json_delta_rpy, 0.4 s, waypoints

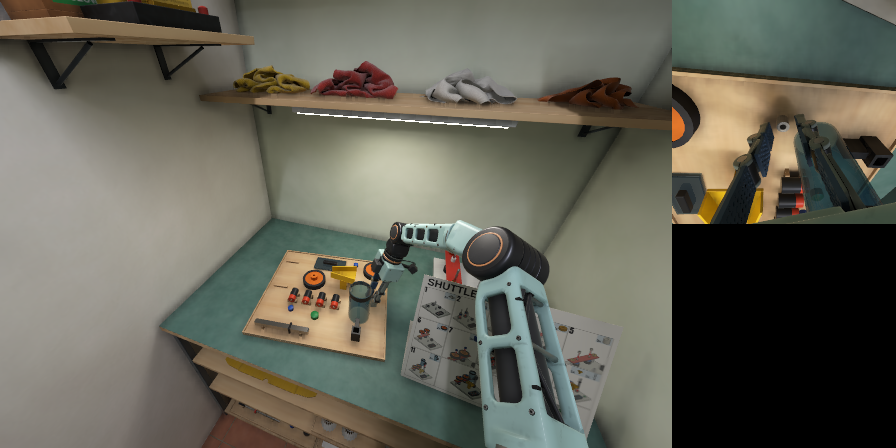R 600 239 42, -14 24 -96, -87 -50 0, 33. Base. Camera 4 165 756, 78 28 -56, 33 -94 0

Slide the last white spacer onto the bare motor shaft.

{"arm": {"position": {"x": 0.1, "y": 0.0, "z": -5.5}, "rotation": {"roll": 0.0, "pitch": -0.1, "yaw": 0.0}}, "base": {"forward": 0.0, "left": -0.1, "turn_left": 0.0}}
